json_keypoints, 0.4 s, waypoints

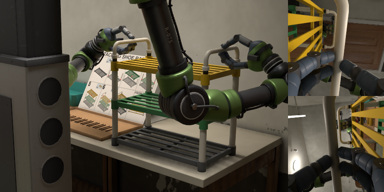R 495 -195 368, 0 100 5, 1 5 -100, 6, tips 0 -13 144, 12 10 145, -12 10 145. L 487 194 368, 6 -100 2, -1 2 100, 6, tips 0 13 143, 12 -10 145, -12 -10 146. Base. Camera -711 -920 541, 73 64 -22, 66 -75 1
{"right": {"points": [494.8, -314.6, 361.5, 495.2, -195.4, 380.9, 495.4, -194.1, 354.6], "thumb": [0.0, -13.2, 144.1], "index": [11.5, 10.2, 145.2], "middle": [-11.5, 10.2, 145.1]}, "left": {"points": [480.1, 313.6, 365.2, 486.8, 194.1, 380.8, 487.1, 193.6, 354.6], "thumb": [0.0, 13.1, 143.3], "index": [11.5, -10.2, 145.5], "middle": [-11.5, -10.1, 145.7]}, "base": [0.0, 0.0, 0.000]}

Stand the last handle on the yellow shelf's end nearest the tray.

{"right": {"points": [495.1, -315.1, 351.5, 495.4, -195.7, 367.6, 495.6, -194.7, 347.7], "thumb": [0.0, 14.2, 129.6], "index": [11.5, -15.4, 130.4], "middle": [-11.5, -16.4, 129.4]}, "left": {"points": [480.4, 313.1, 355.5, 487.0, 193.5, 368.0, 487.3, 193.1, 348.0], "thumb": [0.0, -15.9, 126.2], "index": [11.5, 14.8, 131.5], "middle": [-11.5, 15.8, 131.7]}}
